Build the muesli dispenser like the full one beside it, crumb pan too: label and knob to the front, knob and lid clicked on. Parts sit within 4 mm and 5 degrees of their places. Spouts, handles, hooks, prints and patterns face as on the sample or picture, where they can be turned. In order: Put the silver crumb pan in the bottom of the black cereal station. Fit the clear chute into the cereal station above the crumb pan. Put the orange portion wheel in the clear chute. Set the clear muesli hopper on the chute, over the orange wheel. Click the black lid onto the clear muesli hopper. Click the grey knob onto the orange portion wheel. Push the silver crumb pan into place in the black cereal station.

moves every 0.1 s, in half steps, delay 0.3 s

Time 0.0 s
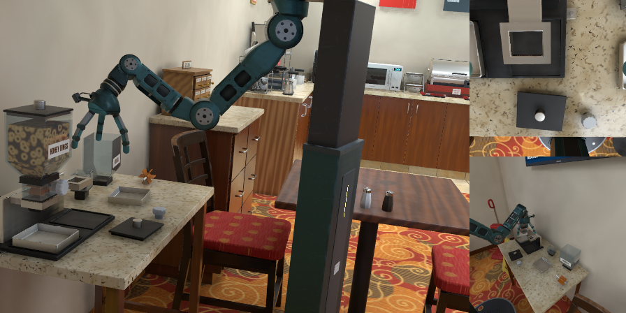C513 R406584628491600500568506573148t500416653i573542653m427542653e482558643

hold
R503508508502502501500t500506500i495497500m505497500
R507522523504506500500t500512500i490494500m510494500
R512544542510512498500t500511500i490494500m510494500
R517562562517518496500t500508500i491495500m509495500
R520570570519522497500t500506500i491495500m509495500
R520570570520524498500t500505500i491495500m509495500
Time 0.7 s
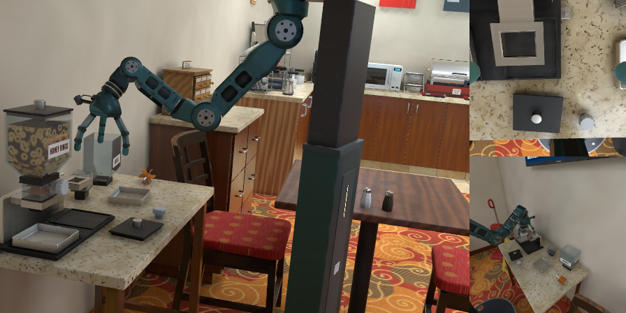C513 R408589633492600504571503570130t500427653i563537653m437537653e484560644

R517562560519522497500t500506500i491495500m509495500
R515552550517520496500t500507500i491495500m509495500
R511542540514516497500t500508500i490494500m510494500
R512536533512512499500t500508500i490494500m510494500
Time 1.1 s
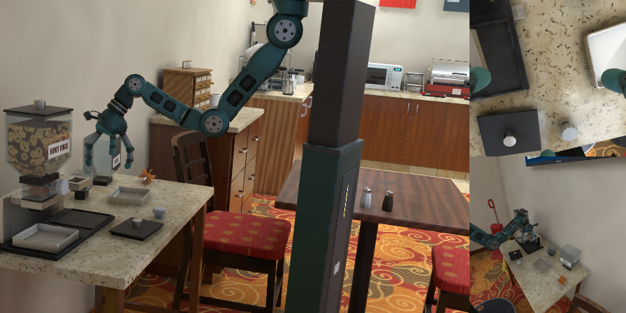C513 R412604649497598519583492556106t500436653i551530653m449530653e491565646

R509530530511510500500t500508500i490494500m510494500
R508530527509510500500t500508500i490494500m510494500
R508528526507508499500t500508500i489494500m511494500
R507526525507508499500t500510500i489494500m511494500
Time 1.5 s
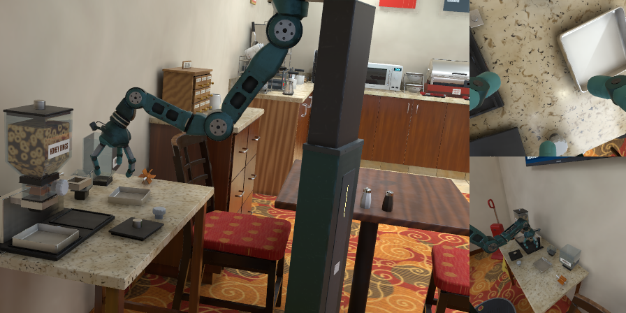C513 R414610655500596527587487548083t500445653i541524653m459524653e494566647

R506524522506508501500t500512500i489493500m511493500
R506524522504506500500t500512500i489493500m511493500
R506524520504504500500t500513499i494497499m506497499
R506524520504504500500t500513499i494497499m506497499
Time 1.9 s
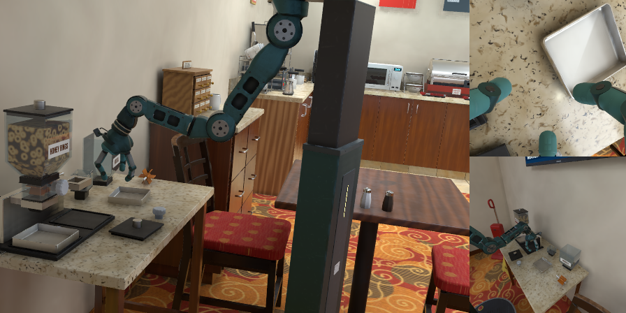C513 R416617661502595532590484541051t500459653i526515653m474515653e495567647

R505522518t500513500
R505522518t500503499i494497498m506497498
R504522515t500512494i480489490m520489490
R505520513t500503500i500500501m500500501
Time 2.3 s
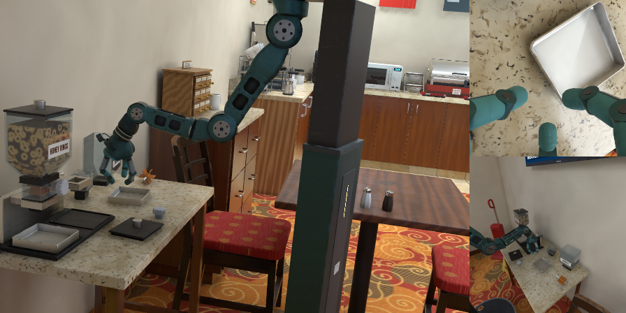C513 R417621665503594534591483539032t500474652i520511652m480511652e496568648

R503518512t500510497i492495496m508495496
R501516512t500495503i509505505m491505505
R502514510t500499501i501501501m499501501
R503514508t500496503i508505504m492505504
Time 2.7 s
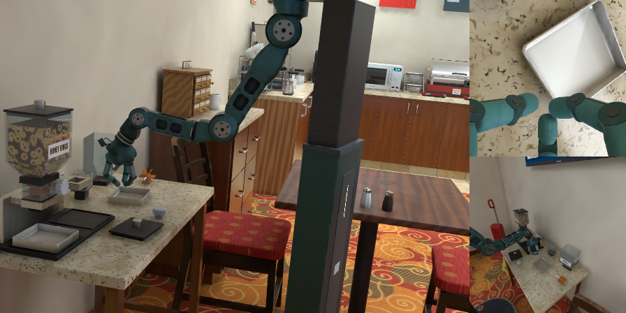C513 R417625668503594534591483539013t500482650i511507649m489507649e497568649

R502512505
R502512505
R500510504i502501500m498501500
R501510503
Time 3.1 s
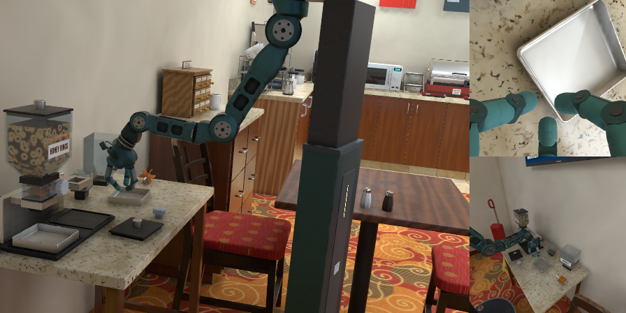C513 R418628669503594534590483539025t500479653i517510653m483510653e498568650

R499508502
hold
R500504500
R500504500
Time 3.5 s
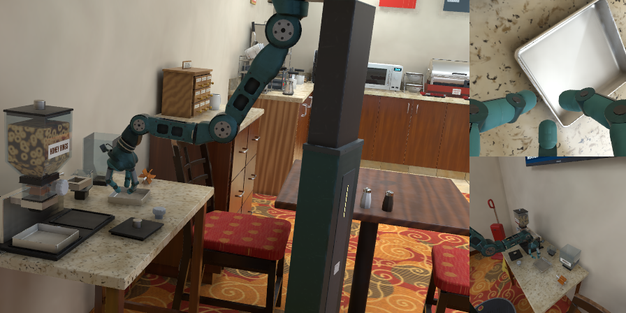C513 R418630670503594534590483539026t500478653i518511652m482511652e498568650

R502504501
R500502500
hold
R500500500
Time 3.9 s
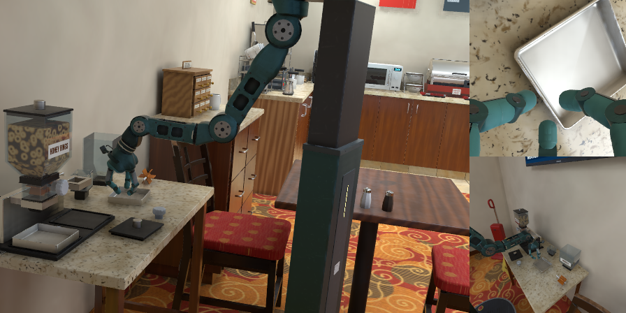C513 R418631670503594534591483539027t500478653i519511652m481511652e498568650

Rt500501500
R500510500t500506500i496498500m504498500
R496526498
R496538498t500506500i496498500m504498500
R498538499t500506500i496498500m504498500
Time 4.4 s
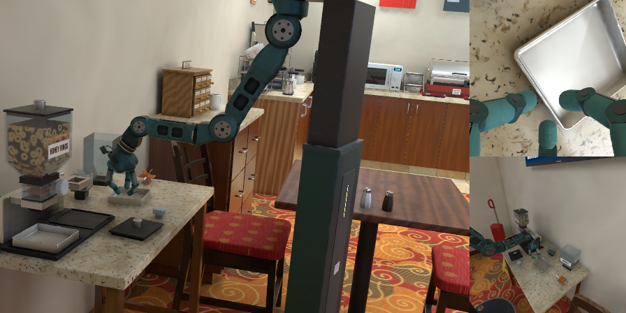C513 R418632670503594534591483539024t500480653i518510652m482510652e497568650

R500532500t500506500i496498500m504498500
R500522500t500506500i496497500m504497500
Rt500506500i495497500m505497500
R500504500t500505500i500500499m505497500
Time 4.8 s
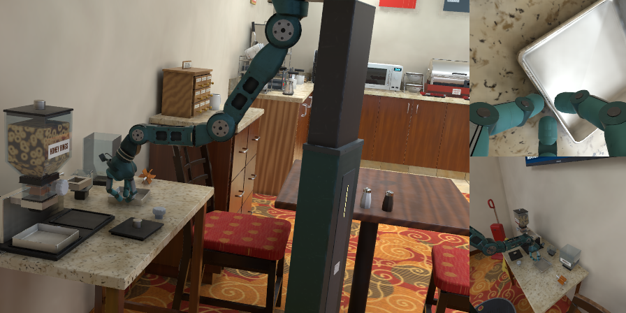C513 R418640670503594534590483539010t500489653i513507653m488507653e496567650

Rt500504499i500500499m505497500
Rm505497500
Rt500505497i494496497m504498497
Rt500508496i489494495m508495494
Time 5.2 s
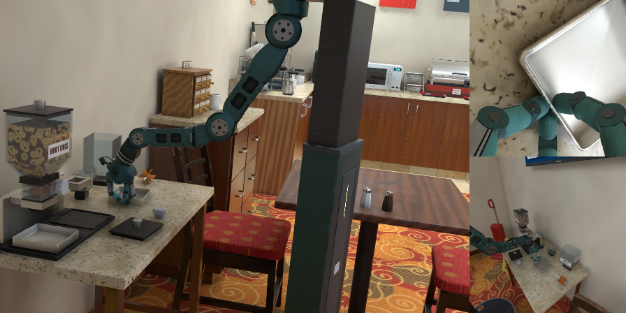C513 R418641670503594534591483539005t500493653i513508653m492505653e495567650

Rt500512494i485491492m512493491
hold
Rt500511494
R501488498500498500500
R502474495500494500500
R502464481502486501500
R505464463502474501500
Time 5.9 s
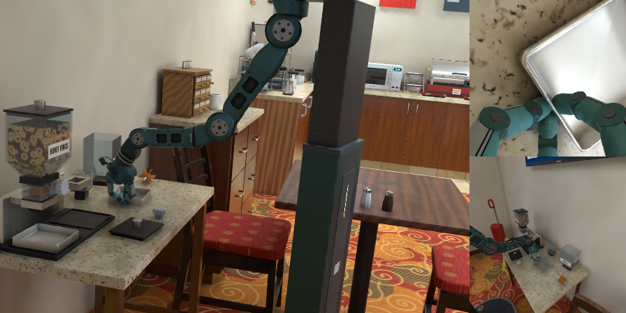C513 R418640670503594533590483539002t500495653i512507653m493504652e496567650

R507468449500466500500
R509476445501464498500
R508484447501462498500
R507488449500462500500
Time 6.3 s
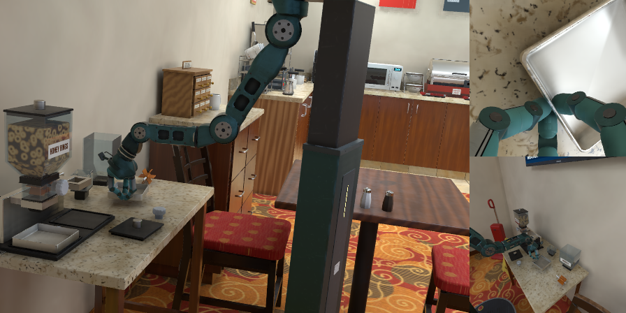C513 R418633663497594534583484554002t500495653i512507653m493504652e500570648

R506490450500464500500
R508490451500464500500
R507492453500462500500
R507492453500462500500
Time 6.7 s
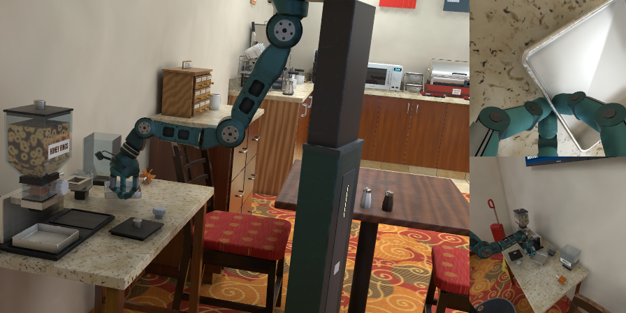C513 R419631653489594532568483572002t500495653i512507653m493504652e504571646

R506494452498462499500
R505494454498464499500
R505494454500464500500
R505494454500462500500
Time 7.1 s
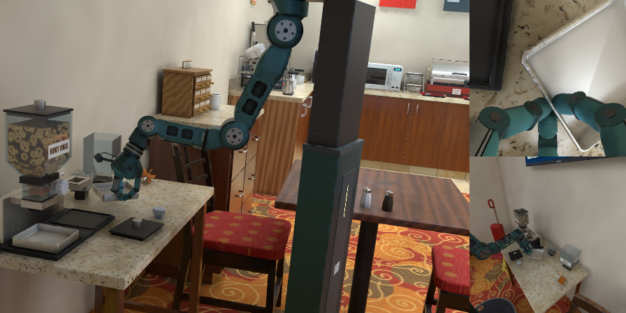C513 R421629643481594528546483587002t500495653i512507653m493504652e506572644

R504496451500462500500
R500496450500462500500
R497500451500464500500
R492500448500464500500
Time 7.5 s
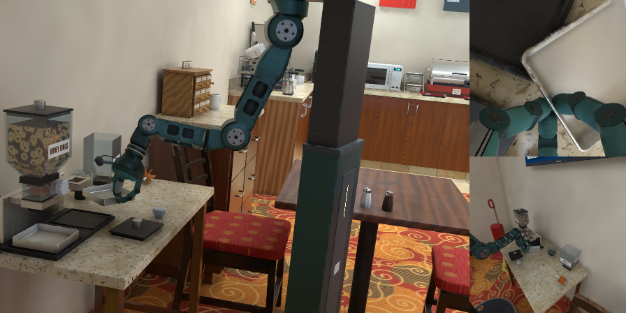C513 R422628632474594521518484597002t500495653i512507653m493504652e506572643

R482504451500464500500
R472510455500464500500
R465514470500468500500
R463516486500474500500
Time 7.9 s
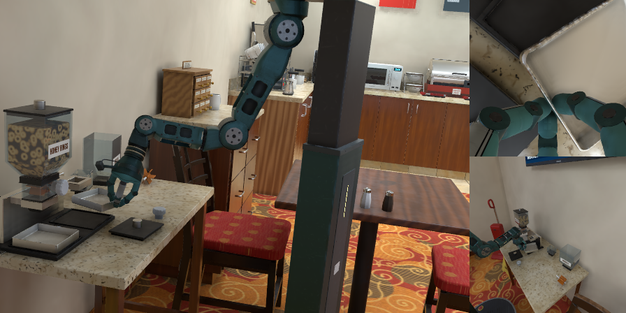C513 R420628621469594513492483598002t500495653i512507653m493504652e501570640

R472512499500484500500
hold
R499500502
hold
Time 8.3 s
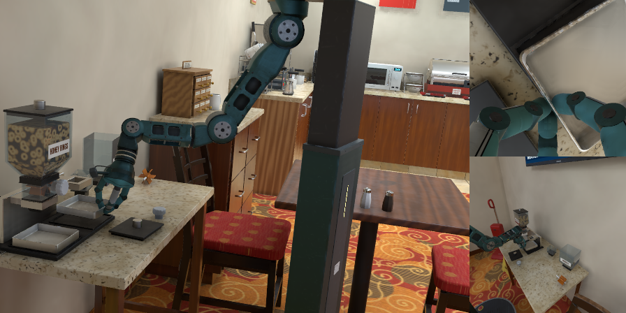C513 R413631617468594508474483595002t500495653i512507653m493504652e492565639

hold
R499506502499498502500
R499520502
R499524502498498504500
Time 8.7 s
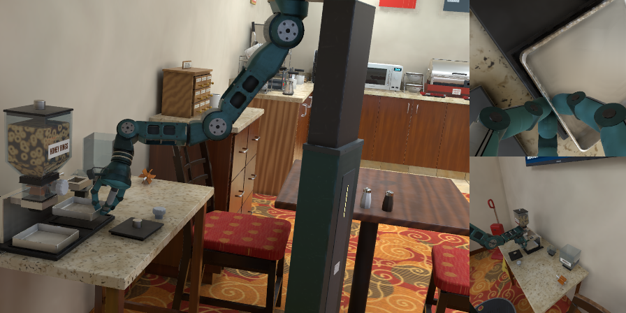C513 R413632617468594507473483595002t500495653i512507653m493504652e491564639

R500520500
R502516501
R502514501500500500500
R500510500
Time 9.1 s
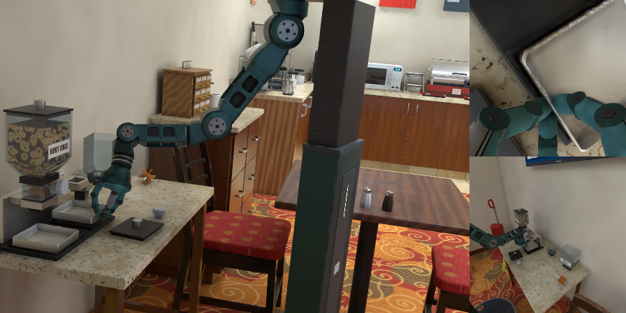C513 R412636618466594506472484595002t500495653i512507653m493504652e491564639

hold
hold
R500506500501500498500
R500508500500498496500
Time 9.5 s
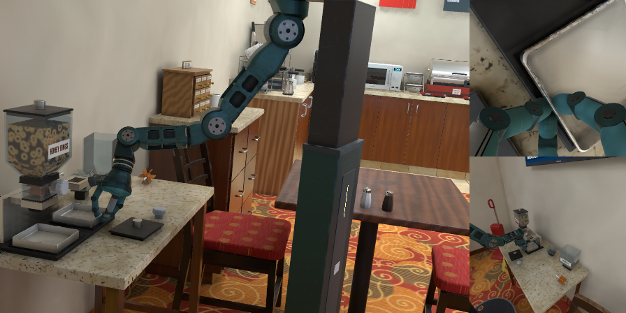C513 R413637617466594506472484595001t500495652i512507653m493504652e490564639

hold
hold
hold
Rt500508496i487493493m510494494
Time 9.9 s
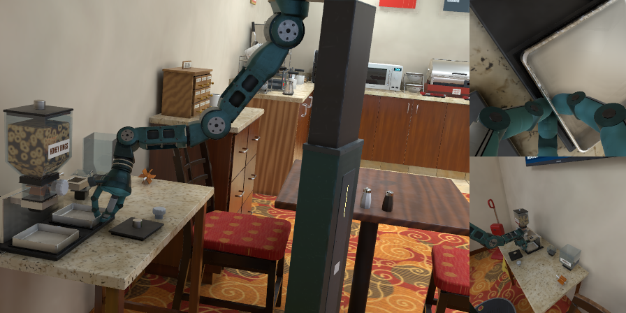C513 R413637617468595505471485594001t500495652i512507653m493504652e489563639

Rt500501498i493496496m504498497
Rt500493500i499499499m497502500
Rt500490501i501501500m495503501
Rt500491501m495503501
Rt500492502i501500499m494503502
Rt500493502m494503502
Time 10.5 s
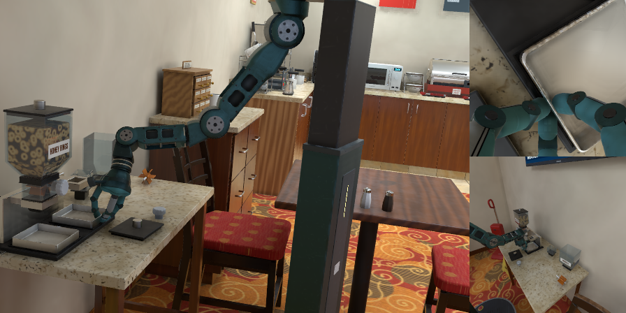C513 R413638617468594505471485594007t500490651i513507653m492505651e489563639

Rt500494502m494503502
Rt500494502
Rm495503502
Rt500501499i496498498m502499499
Rt500508497i490494495m509495496
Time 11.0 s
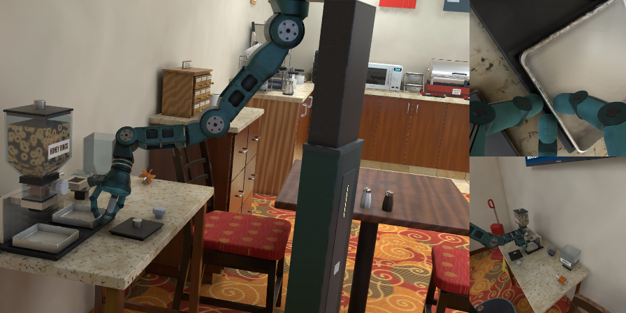C513 R412638617467594505471485594014t500485652i513508652m488507651e489563639

Rt500514494i483490490m516491491
R502502501t500514492i481489487m518490488
R504488500t500498499i492495494m507496495
R507470499t500474506i516509502m482511503
R513460501t500460506i534520502m463522503
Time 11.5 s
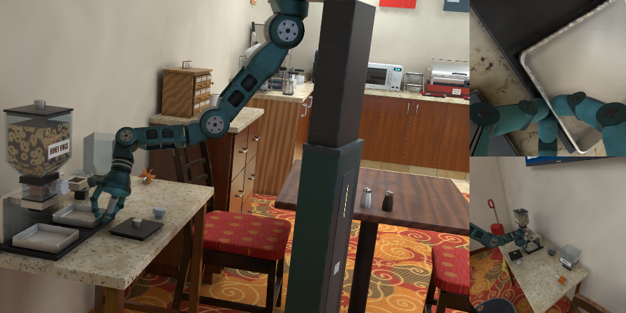C513 R413638618468595505471485594002t500495648i511506651m492505650e489563639

R516460507t500460503i537521501m460523503
R526470526500502500500t500474500i524514500m475515500
R535480546498504499500
R545486568496508500500
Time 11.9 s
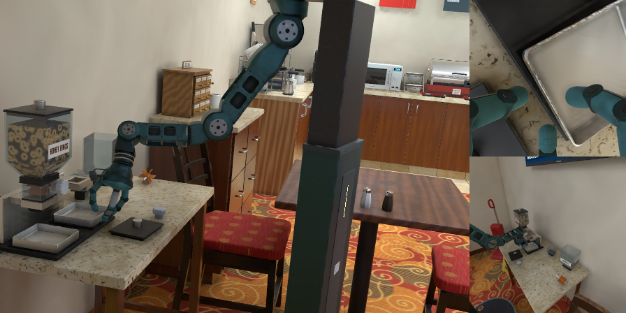C513 R415630618468594505471485594081t500452653i543525653m458524653e493566640

R546484579493512501500
R531480588493514501500
R508474591493514501500
R479470589493516501500
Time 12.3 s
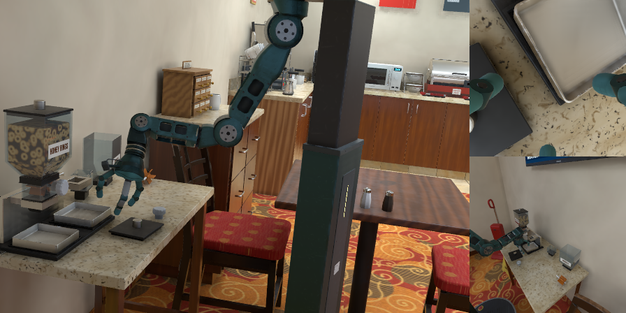C513 R423627630468595504476487596095t500445653i548528653m452528652e503571645

R455468583493516501500
R439466576493516501500
R432464571491516500500
R432466566493516501500
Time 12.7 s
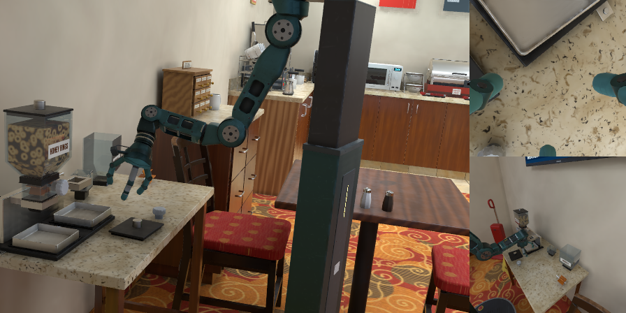C513 R420621648467594502486493599095t500445653i548528653m452528652e502570652

R433468563493514501500
R445478550495510502500
R461488535497506501500
R479498519
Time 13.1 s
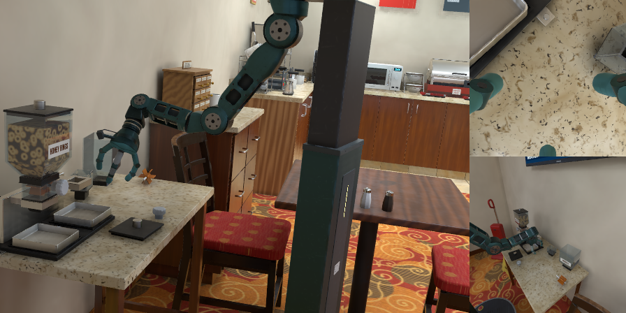C513 R406614662466594500497499600095t500445653i548528653m452528652e488561660

hold
hold
hold
hold
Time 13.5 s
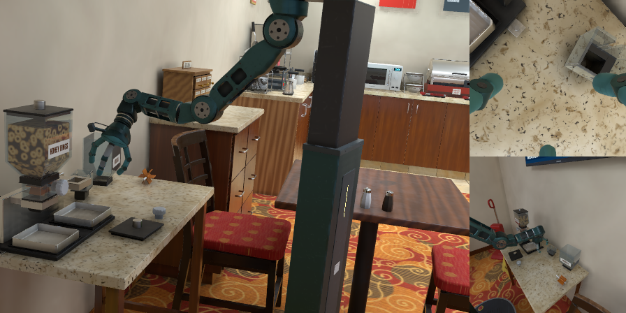C513 R401613667466594500500500600095t500445653i548528653m452528652e483556664

B508500500
B523500500
B539500500
B548500500
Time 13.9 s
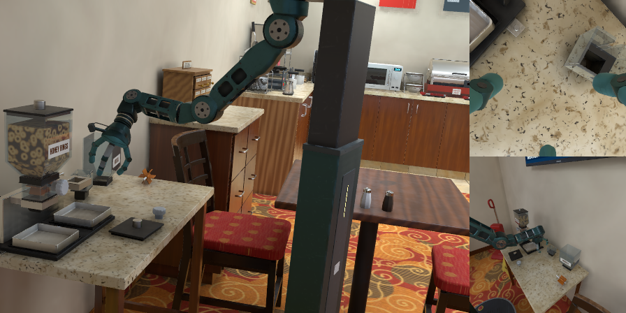C513 R400612668466594500500500600095t500445653i548528653m452528652e482557664

B549500500
B541500500
B525500500
hold
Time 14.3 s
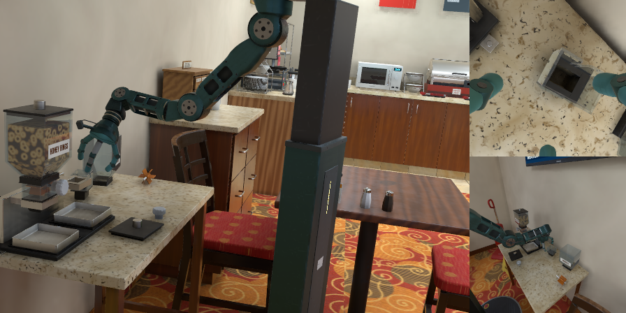C513 R384613677466594500500500600095t500445653i548528653m452528652e467557673

R511490494
hold
hold
hold
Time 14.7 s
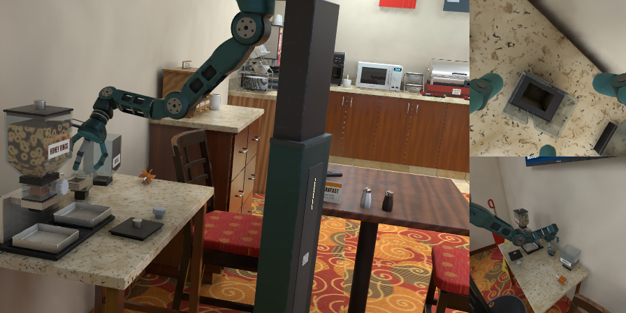C513 R379613680466594500500500600095t500445653i548528653m452528652e461557676

hold
hold
hold
R502522501t500501499i498499499m502499500
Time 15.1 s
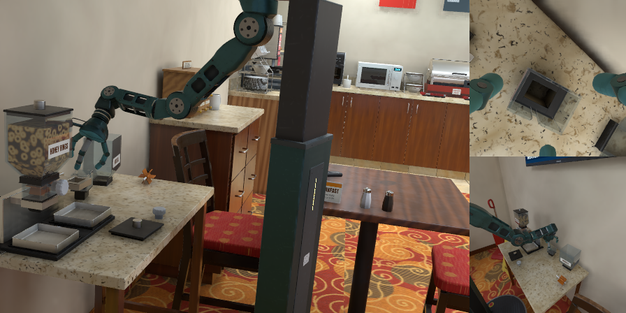C513 R379613680466594500500500600095t500445653i548528653m452528652e461557676

R498550504500502500500t500504500i496498500m505497500
R498564504t500505500i496498500
R499558502t500505500i496497500m504497500
R500542500t500505500i496497500m504497500
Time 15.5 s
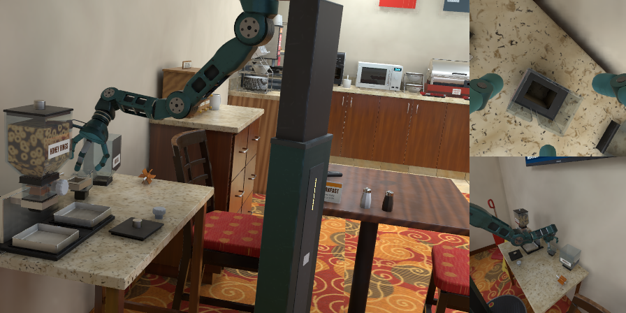C513 R379618680466594500500500600091t500446652i547527652m454527652e461556676

R503524499t500505500i496497500m504497500
R501510498t500505500i496498500m504498500
R500504500t500505500i496498500m504498500
Rt500505500i496498500m504498500
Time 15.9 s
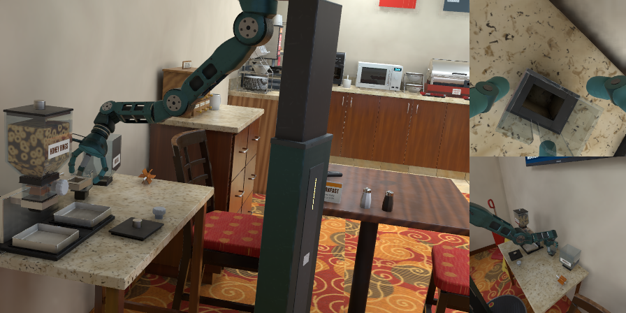C513 R379627680466594500501500600078t500453653i541524652m460523652e459554677

Rt500505500i496498500m504498500
Rt500505500i496497500m504498500
Rt500504499i496497499m504497499
Rt500510498i487493497m513492497
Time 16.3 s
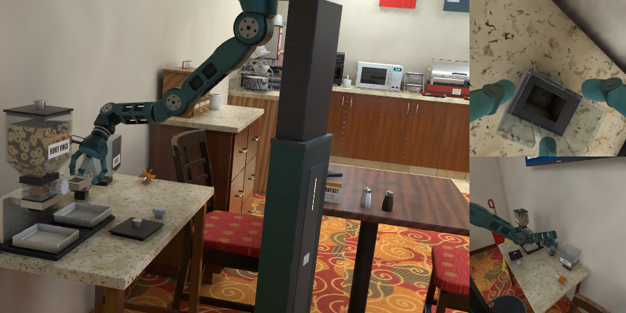C513 R379627680466594500501500600070t500458653i538522653m463522652e459554677

Rt500516495i479488493m521488493
R500496500t500516495i478487493m523487492
R501482494
R504462486t500512496
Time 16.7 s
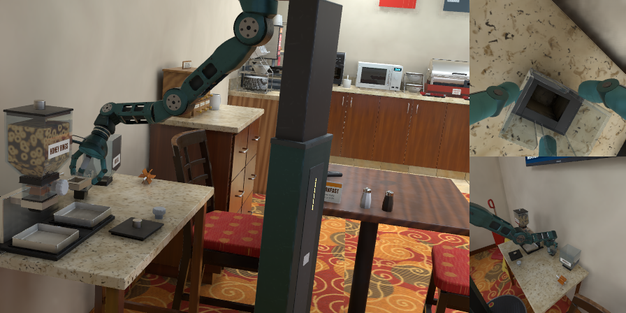C513 R379627680466594500501500600061t500464652i534520652m465520652e459554677

R509442469500504500500i479489493m522488492
R514428452500506500500i479489493m522488492
R517420436500508500500i479489493m522488492
R517416427499508497500i479489493m522488492
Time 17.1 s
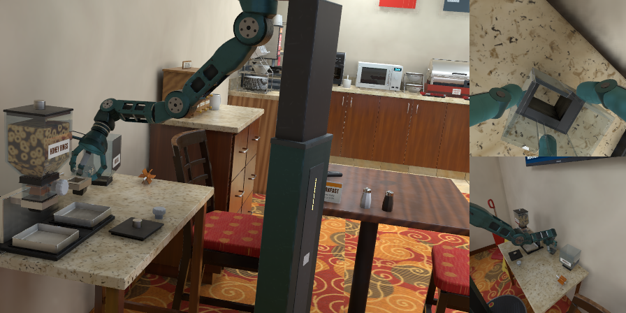C513 R380620677466594501502500600060t500465651i534520652m465520652e462558674

R518416423499510497500i479490493m522488492
R517418422501510498500i479490493m523488492
R518424418500510500500i479490493m523488492
R517432411498510499500i478490493m523489492
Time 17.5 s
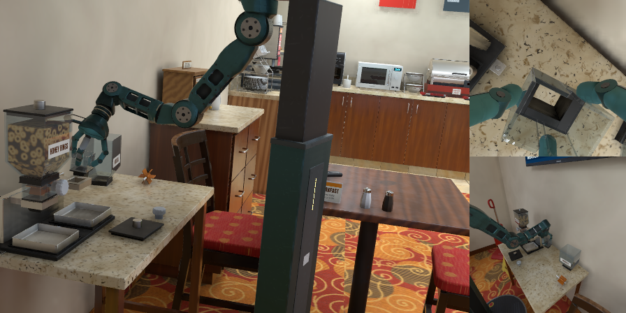C513 R384603663467594503508500600060t500465651i534520652m465520652e467563667

R518450403499510497500i478490493m523489492
R516464398499510497500i478490493m523489492
R515486395499510497500i478491493m523489492
R512502396500508500500i478491493m523489492
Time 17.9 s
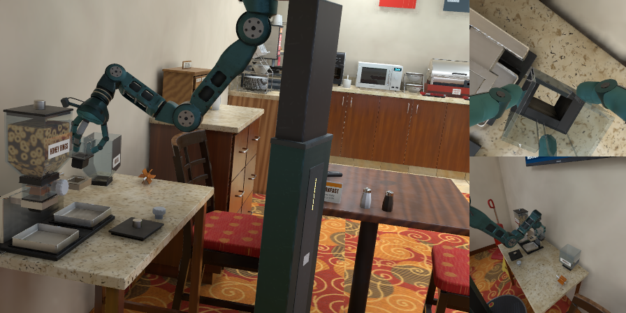C513 R388589645468595505515500599060t500465651i534520652m465520652e468564658

R509514419500506500500i478491493m523489492
R508518447i478491493m523489492
R504514476i478491493m523489492
Ri478491493m523489492
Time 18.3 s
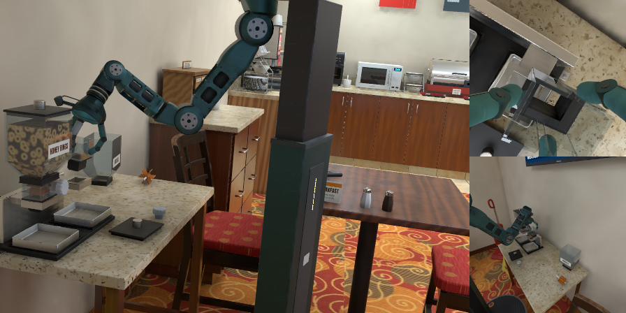C513 R390589624470595507521499598060t500465651i534520652m465520652e469564649

Ri478492493m523490492
Rt500512497i477492493m523490492
Ri477492493m524490492
R497500497500502496500i477492493m524490492
